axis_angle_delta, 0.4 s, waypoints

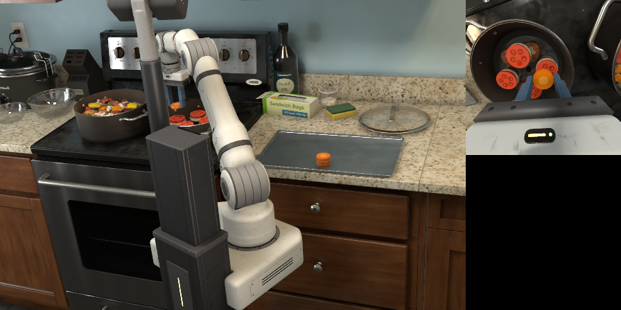R 337 592 137, 0 -1 -100, -22 98 -1, 42. Base. Camera -996 -1084 923, 62 66 -43, 69 -71 -10

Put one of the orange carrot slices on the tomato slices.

position: -0.2 0.9 -0.6; rotation: 1.00 0.05 0.03 0.4; gripper: 4.1
base: 0.0 0.0 0.0
